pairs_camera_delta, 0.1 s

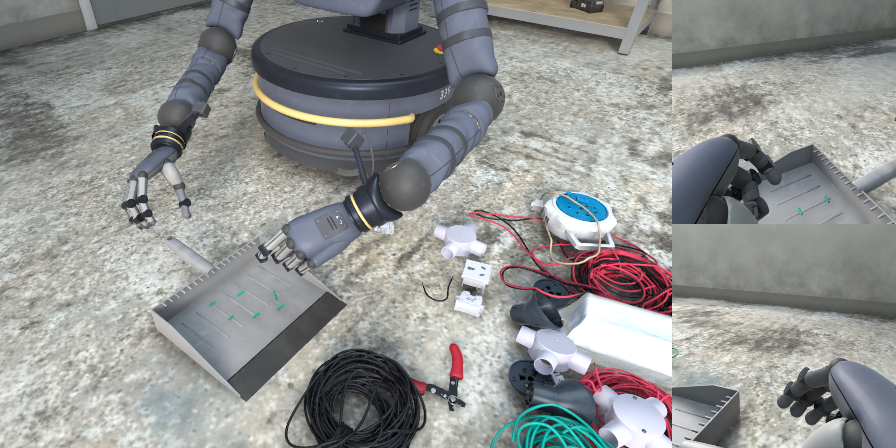R -308 -16 861, 33 94 -1, -58 19 -79, 62, tips 15 8 125, 21 85 126, 4 85 126, -13 85 122, -28 87 109. L -84 43 748, -52 43 74, 72 -26 65, 41, tips 15 -8 117, 15 -86 118, 6 -43 74, -10 -40 66, -21 -39 59. Camera 628, 1 -79 -62

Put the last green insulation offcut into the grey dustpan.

R: position x=-19 y=-40 z=-14 rotation rx=-0.1 ry=-0.1 rz=-0.3 grip=+1 thumb thumb_x=+0 thumb_y=+0 thumb_z=+0 index index_x=+0 index_y=+0 index_z=+0 middle middle_x=+0 middle_y=+0 middle_z=+0 ring ring_x=+0 ring_y=+0 ring_z=+0 little little_x=+0 little_y=+1 little_z=+0 | L: position x=+17 y=-13 z=-27 rotation rx=+0.0 ry=-1.5 rz=-0.5 grip=-1 thumb thumb_x=+0 thumb_y=+0 thumb_z=+0 index index_x=+0 index_y=+0 index_z=+0 middle middle_x=+0 middle_y=+0 middle_z=+0 ring ring_x=+0 ring_y=+0 ring_z=+0 little little_x=+0 little_y=+0 little_z=+0
